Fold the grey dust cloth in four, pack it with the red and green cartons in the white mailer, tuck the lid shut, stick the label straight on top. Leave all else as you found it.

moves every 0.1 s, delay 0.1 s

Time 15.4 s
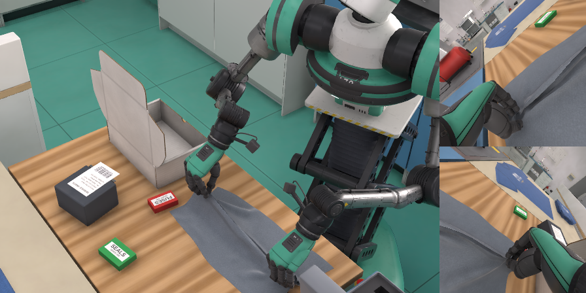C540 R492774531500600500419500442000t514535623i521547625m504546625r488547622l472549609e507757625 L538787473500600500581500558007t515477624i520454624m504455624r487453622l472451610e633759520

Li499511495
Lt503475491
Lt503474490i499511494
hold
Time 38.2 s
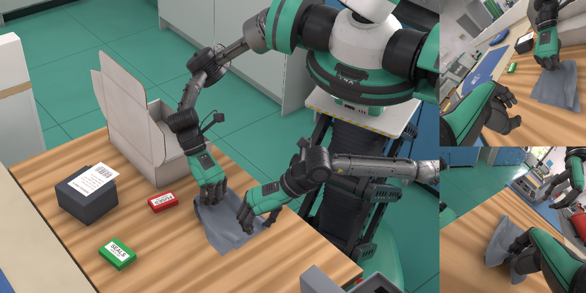C540 R498779534500600500561500421000t515537625i522553625m504553626r488548622l472549609e493742633 L525755486495600500600505498024t515473624i521433625m504434625r488433622l472431609e635711487

R499490502
hold
hold
hold
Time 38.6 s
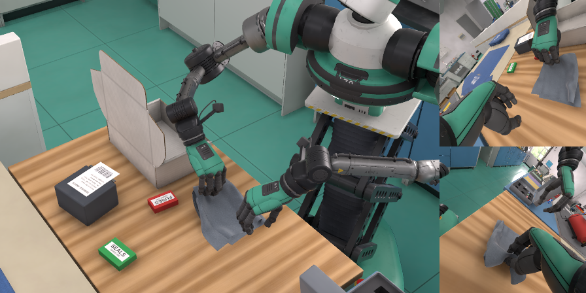C540 R497773535500600500561500421000t515537625i522553625m504553626r488548622l472549609e492740634 L525755486495600500600505498024t515473624i521433625m504434625r488433622l472431609e635711487

hold
R497482511
R492464521
R490457527e492481519
R489459528 L500500499500499500500t500504500i500497500m500496500r500496500l500497500
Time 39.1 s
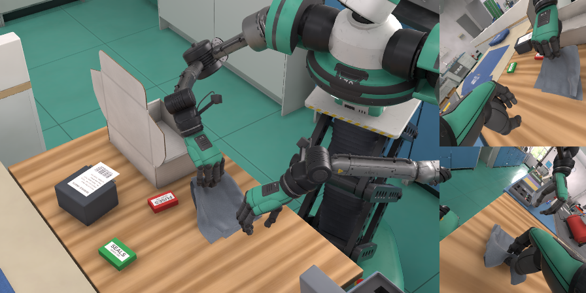C540 R496766539499600499561500421000t515537625i522553625m504553626r488548622l472549609e490736637 L525755486495600500600505498024t515473624i521433625m504434625r488433622l472431609e635711487

R485464531 L500501493500494500500t500509500i500491500m500490500r500491500l500491500
R480470535 L499502486500489500500t500514500i500486500m500486500r500489500l501489500e500495499
R475481538501501499500 L499503484501486499500t500517500i500483500m500483500r500487500l500483500
R471491540e510495526 L499503483501485499500t500518500i500483500m500483500r500485500l500484499
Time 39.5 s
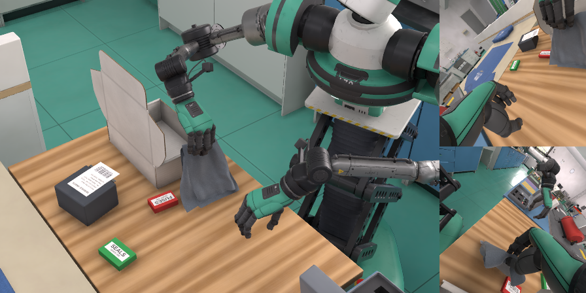C540 R489751552499600499561500421000t515537625i522553625m504553626r488548622l472549609e488727647 L524755483495600500600505506041t515481624i521425625m504425625r488425622l473423609e635711486

R469501541 L499503483500485499500t500515500i500486500m500486500r500484500l500487497
R470508540501500500500 L499504483500485499500r500488500
R470514539 L498504483500486499500
R471519538502500501500 L498504483500486499500l499497499
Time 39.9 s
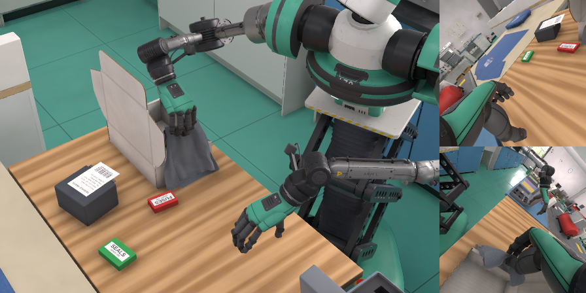C540 R476750571500600499560499420000t515537625i522553625m504553626r488548622l472549609e496731658 L524757474497600500595503531079t515501624i521406625m504406625r488406622l473407608e633710486

R473524536503500502500 L499503483500485499500
R475528534504500503500 L499503483500485500500
R477530531505500503500 L499503483500486500500
R478530528505500503500 L499504483500486499500
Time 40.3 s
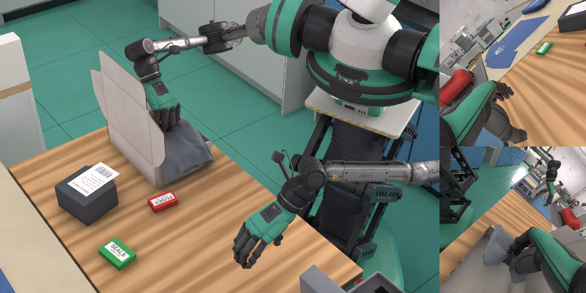C540 R466759584499600501560502420000t515537625i522553625m504553626r488548622l472549609e500734661 L524758468497600500588502548080t515501624i521406625m504406625r488405622l472404607e631711487

R480529526503500503500 L499503483500485499500
R482529524502500502500 L499503484500485499500
R484528522 L499503484500486499500e489497502
R485526520500500500500 L499503483500486499500e488496502
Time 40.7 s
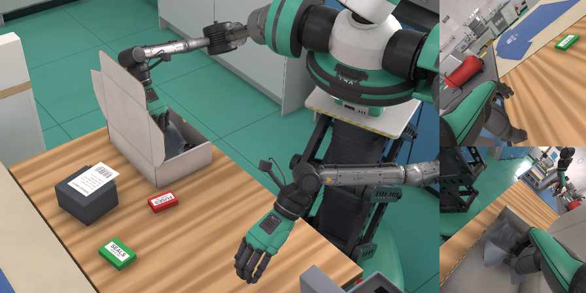C540 R457772596495600506560507420000t515537625i522553625m504553626r488548622l472549609e503735663 L523760461498600500575501566080t515501624i521406625m504406625r488405622l472404607e627711487

R488522516498500499500 L499503482499485499500
R491518512497500498500 L499504483500485499500
R494515507496500497500 L498503483500486500500
R497512504496500498500i498487494m500491495 L498503484500487500500
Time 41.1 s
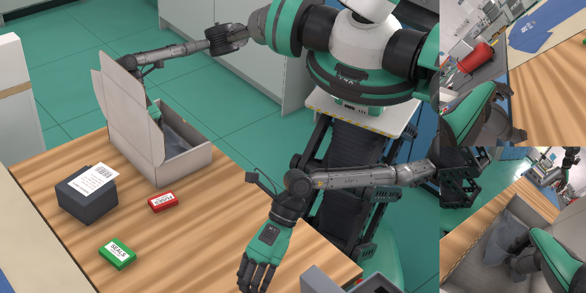C540 R452782603498600503560504420000t515537625i522553625m504553626r488548622l472549609e505737663 L523761453500600500559500581080t515501624i521406625m504406625r488405622l472404607e622710489

R499507501498500499500t502519492i499495497m500498497r499506501l498507501 L500502490500492499500
R500502500t501498498i500510500m500511499r499516501l498519502
Rt500482500i500519500m501520500r499528501l500525500 L500499500499499500500
Rt500477501i500520501m501517500r500519499
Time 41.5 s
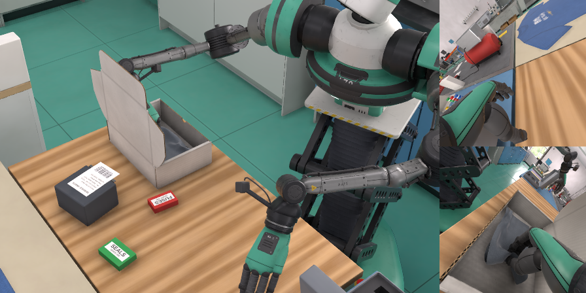C540 R451785604500600500560500420002t515539623i521556625m504556625r487554623l471557610e505738662 L523762449500600501549499587080t515501624i521406625m504406625r488405622l472404607e618710490

Rt500482501i500515500m500513500r501509498
Rt500493500i500506500m500505500r501504499l501505499
hold
hold
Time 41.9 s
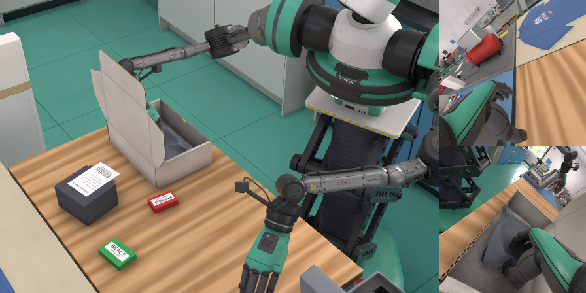C540 R451785604500600500560500420042t515518624i521576625m504575625r487573622l472576609e505738662 L522762449500600500548500588080t515501624i521406625m504406625r488405622l472404607e618710490

hold
R500496500
R499479501
R499461501
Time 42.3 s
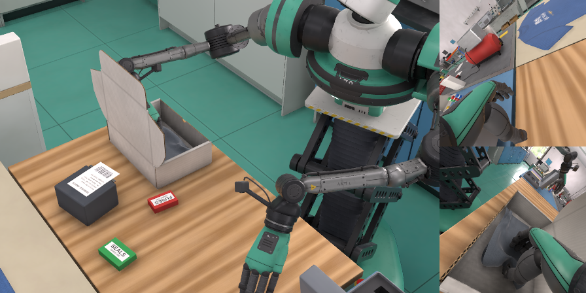C540 R451784604500600500560500420043t515518624i521576625m504575625r488576622l473577609e505738662 L522762449500600500548500588080t515501624i521406625m504406625r488405622l472404607e618710490

R499455501e493486505
R499458501500501499500t500497500i500502500m500503500r500503500l500503500
R500465501499506499500t500492500i500508500m500509500r500509500l501506500
R501472501499511499500t500487500i500513500m500514500r500514500l500514500
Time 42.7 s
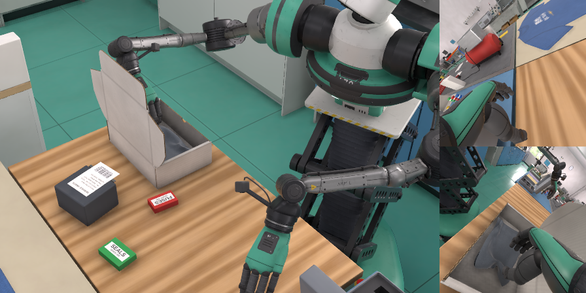C540 R451766604500600500559500419046t515517624i521577625m504577625r488577622l473579609e502733664 L522762449500600500548500588080t515501624i521406625m504406625r488405622l472404607e618710490

R502481501498515499500t500484500i500516500m500516500r500516500l500515498
R502487501498516499500
R503490501498517499500m500505500
R503490501498517499500
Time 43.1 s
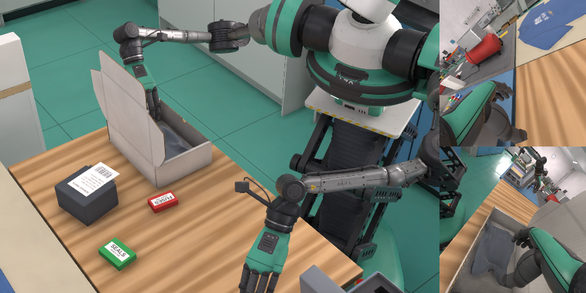C540 R452758604500600497540497408079t515500624i521594625m504594625r487594622l472595607e506735665 L522762449500600500548500588080t515501624i521406625m504406625r488405622l472404607e618710490

R503490500497517499500
R503490500497517499500
R503490501498517499500
R503491501498515499500
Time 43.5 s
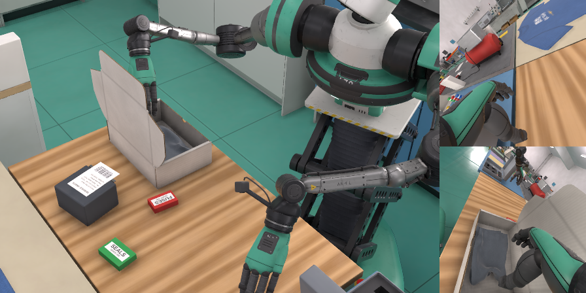C540 R453754604500600493515493401081t515499624i521594625m504594625r487595622l473595607e512740667 L522762449500600500548500588080t515501624i521406625m504406625r488405622l472404607e618710490

R502494500499509499500
hold
R500500500500501500500
hold
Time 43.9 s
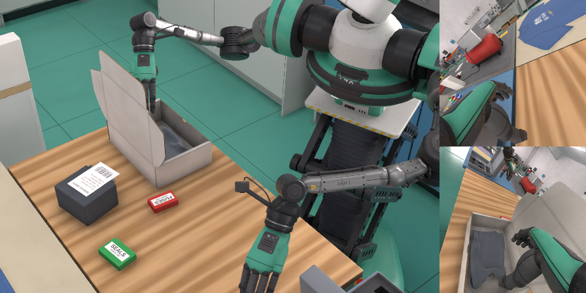C540 R453752604500600492503492400081t515499624i521594625m504594625r487595622l473595607e515742667 L522762449500600500548500588080t515501624i521406625m504406625r488405622l472404607e618710490

hold
B500499499
B503494491
B507486476
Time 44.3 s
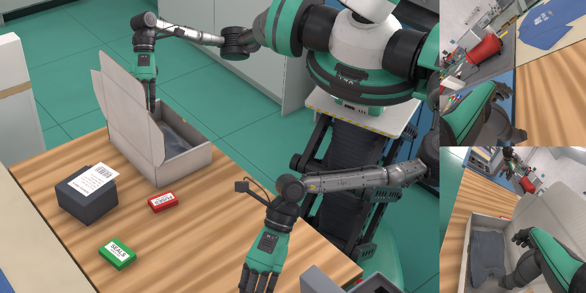C540 R453752605500600491502491400081t515499624i521594625m504594625r487595622l473595607e515742667 L522762449500600500549500587080t515501624i521406625m504406625r488405622l472404607e618710490

B511476459
L496501502 B514467445
B516461436
B517459433
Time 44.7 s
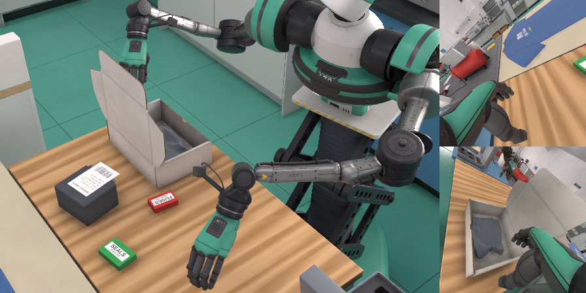C540 R443752627499600492489492401081t515499624i521594625m504594625r487595622l473595607e513742678 L490762464500600500560500580080t515501624i521406625m504406625r488405622l472404607e595710491

B516460435
B514465442
B511473454
B508482470
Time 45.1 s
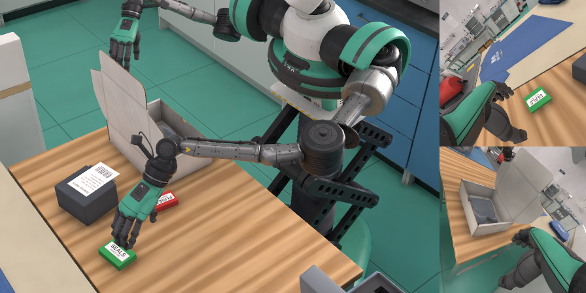C540 R433753660498600492472491404081t515499624i521594625m504594625r487595622l473595607e511742698 L450762491501600500573500568080t515501624i521406625m504406625r488405622l472404607e558710499

hold
hold
hold
hold
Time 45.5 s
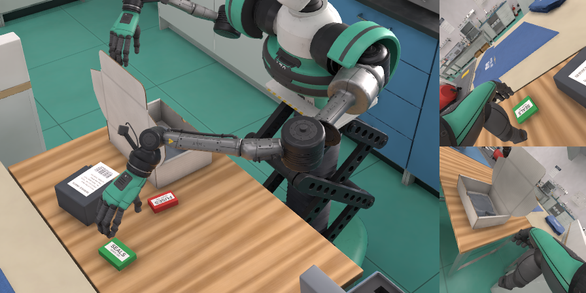C540 R432752666497600492468491406081t515499624i521594625m504594625r487595622l473595607e512742704 L444762497500600500575500566080t515501624i521406625m504406625r488405622l472404607e547710502

hold
hold
hold
hold
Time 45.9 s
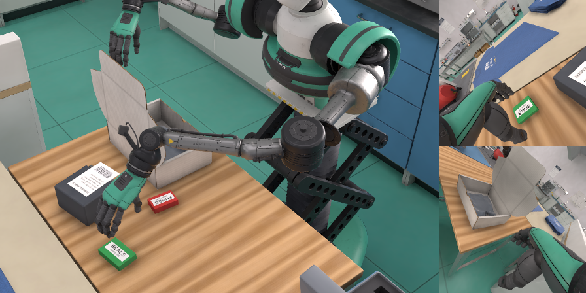C540 R432752666497600492468491406081t515499624i521594625m504594625r487595622l473595607e512742704 L444762497500600500575500566080t515501624i521406625m504406625r488405622l472404607e547710502

L497511494500497500500
L492524488500494500500
L490530486500493500500
L491529486500494500500
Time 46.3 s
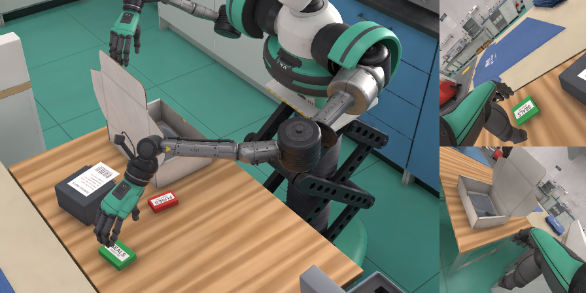C540 R432752666497600492468491406081t515499624i521594625m504594625r487595622l473595607e512742704 L442769493500600500572500570080t515501624i521406625m504406625r488405622l472404607e545712504

L495529491500496501500
L499529497
L500529500
L500527501
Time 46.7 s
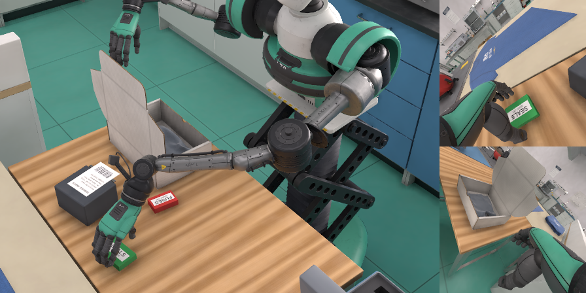C540 R432752666497600492468491406081t515499624i521594625m504594625r487595622l473595607e512742704 L440782490500600500568500573080t515501624i521406625m504406625r488405622l472404607e541719511

L500517501
L500505500
Lt500494500i500506500m501506500r500504500l500504502
L501504500
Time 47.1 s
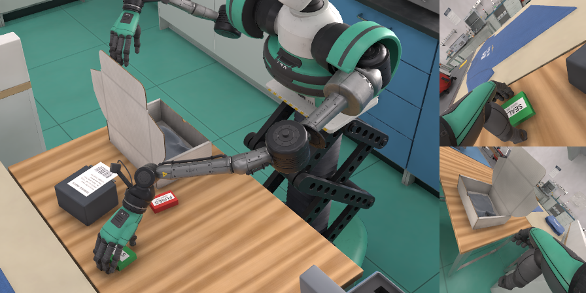C540 R432752666497600492468491406081t515499624i521594625m504594625r487595622l473595607e512742704 L440786490499600499568501573080t515501624i521406625m504406625r488405622l472404607e541720512

Lt500494500i500506500m500506501r500504500l500504502
Lt500493500i500506500m500506501r500504500l500504501
Lt500493500i500506500r500504500l501506501
Lt500493500i500506500r500504500l500504500
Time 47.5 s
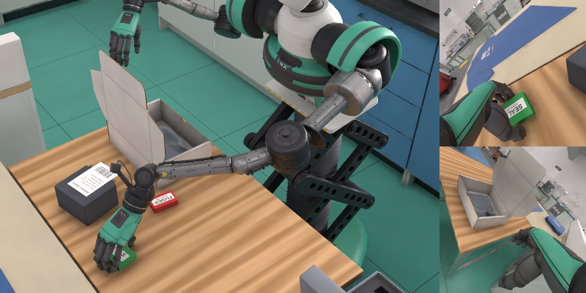C540 R432752666497600492468491406081t515499624i521594625m504594625r487595622l473595607e512742704 L440786490499600499568501573069t515495624i521414625m504409625r488410622l473412610e541720512

Lt500493500i500506500r500504500l500500499
Li500505500m500505500r500505500
Lt500494500i500505500r500505500l499497498
Lt500494500i500505500m500505500r500505500l499497498
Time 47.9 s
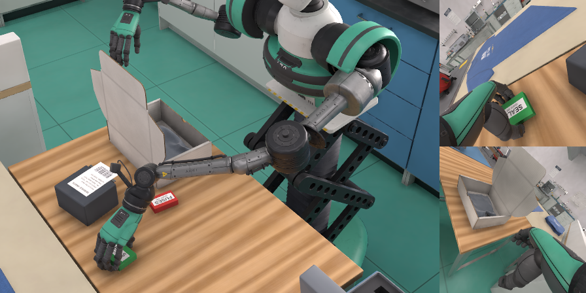C540 R432752666497600492468491406081t515499624i521594625m504594625r487595622l473595607e512742704 L440786490499600499568501573060t515491624i521420625m504411625r488416622l474417611e541720512

Lm500505500r500505500l499497498
Lt500494500i500505500m500505500r500505500l499492498
Lt500499500i499500500m500505500r500505500
Lm500505500r500501500
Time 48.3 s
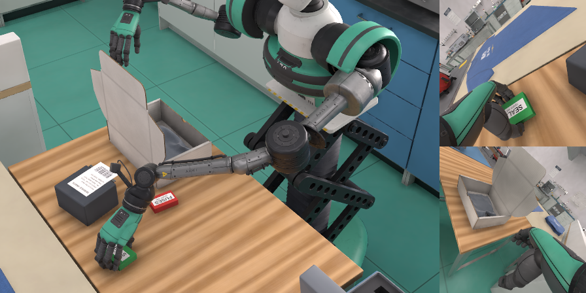C540 R432752666497600492468491406081t515499624i521594625m504594625r487595622l473595607e512742704 L440786490499600500568501573055t515489624i521421625m504417625r488421622l473414610e541720512

Lm500505500
hold
Lm500504500
Lt501498500m500499500
Lt501490500i500505500m500501500r500502499
Lt502481498i500509499m500503499r500503499l500501500
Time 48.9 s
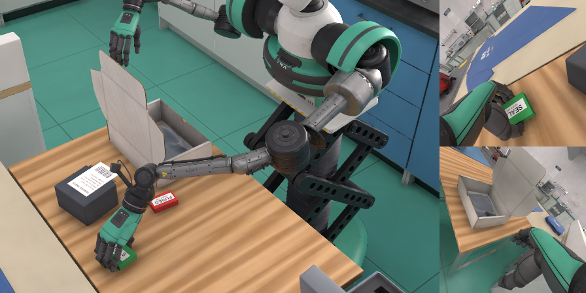C540 R432752666497600492468491406081t515499624i521594625m504594625r487595622l473595607e512742704 L439786491499600500569501573053t514489624i521421625m504421625r488421622l472410609e541721512

Lt502476497i500512499m500506500
Lt501478497
Lt501478496i500513498m500507499r500503500l500502501
hold
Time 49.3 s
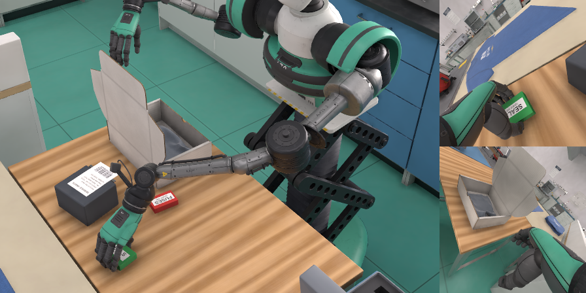C540 R432752666497600492468491406081t515499624i521594625m504594625r487595622l473595607e512742704 L440786491499600500568501573049t515486624i521421625m504421625r487421621l472411609e541720512

hold
L506485503r500504499l500499500e507491489
L511466507501500499500e514483479
L518456513502501499500
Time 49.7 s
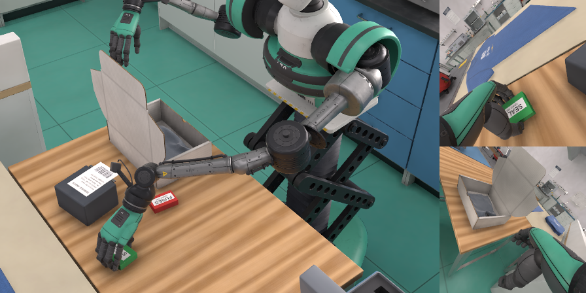C540 R432752666497600492468491406081t515499624i521594625m504594625r487595622l473595607e512742704 L441784491500600500568500573049t515486624i521422625m504422625r487422622l472412610e542719510

L526463520503502498500
L532471527503503499500
L536478531502503499500
L540484534t499478496r501503500e527495482
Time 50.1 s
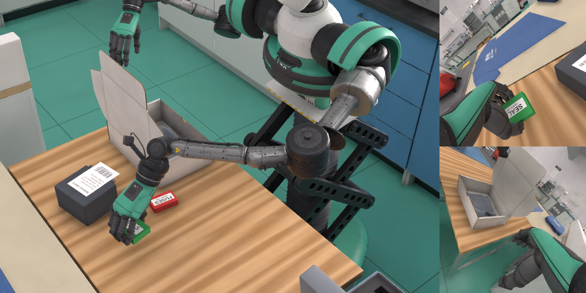C540 R432752666497600492468491406081t515499624i521594625m504594625r487595622l473595607e512742704 L452768501500600503570498571049t515486624i521422625m504422625r487422621l472412610e555714498

L541487535501502499500e524494485
L540488536501502499500
L539488537501502498500
L537491539501503498500
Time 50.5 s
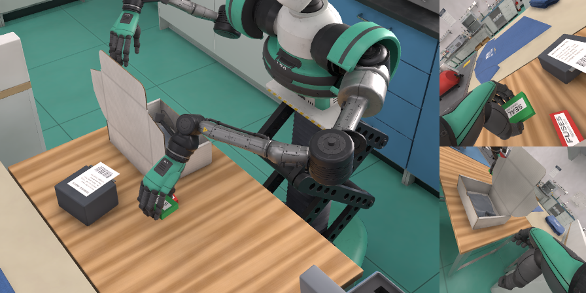C540 R432752666497600492468491406081t515499624i521594625m504594625r487595622l473595607e512742704 L467763514500600503572497569049t515486624i521422625m504422625r488422622l473412610e562713493

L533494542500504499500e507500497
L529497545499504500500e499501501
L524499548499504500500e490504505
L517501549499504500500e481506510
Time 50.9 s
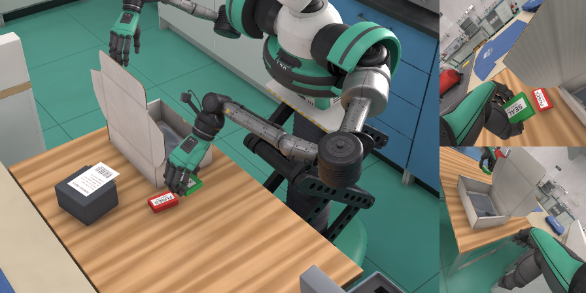C540 R432752666497600492468491406081t515499624i521594625m504594625r487595622l473595607e512742704 L480761531500600503575498566049t515486624i521422625m504422625r488422622l473412610e566713492

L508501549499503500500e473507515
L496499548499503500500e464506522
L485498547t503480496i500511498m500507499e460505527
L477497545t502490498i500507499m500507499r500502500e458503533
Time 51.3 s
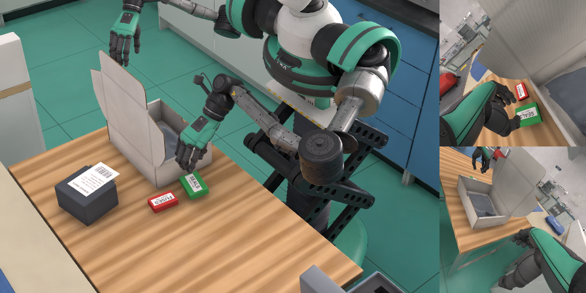C540 R432752666497600492468491406081t515499624i521594625m504594625r487595622l473595607e512742704 L484761552500600501578500562023t514468621i521432624m504427624r488425621l473412610e555716498

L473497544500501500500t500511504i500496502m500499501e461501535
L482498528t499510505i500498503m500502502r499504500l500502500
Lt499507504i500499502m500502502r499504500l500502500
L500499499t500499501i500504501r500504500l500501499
